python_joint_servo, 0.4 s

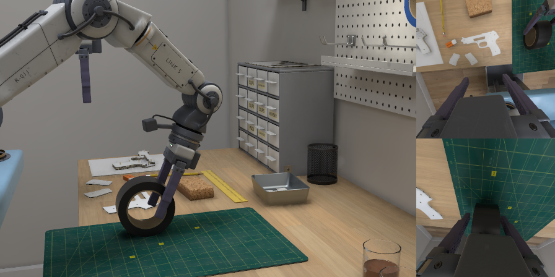R joints -24 47 84 9 72 17, 641 20 58, -42 -2 -91, 4 -100 0, 72. L joints 16 -13 123 0 70 -16, 518 254 266, 0 0 -100, 0 -100 0, 80. Torso joints 598. Camera 505 -1028 409, 23 95 -20, 97 -23 -2
right.servo_j([-0.424, 0.827, 1.465, 0.166, 1.261, 0.301])
right.gripper.move(0.072)
left.servo_j([0.281, -0.223, 2.144, 0.000, 1.220, -0.281])
left.gripper.move(0.080)
torso.move(0.598)

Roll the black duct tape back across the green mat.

right.servo_j([-0.509, 0.537, 1.861, 0.059, 0.841, 0.430])
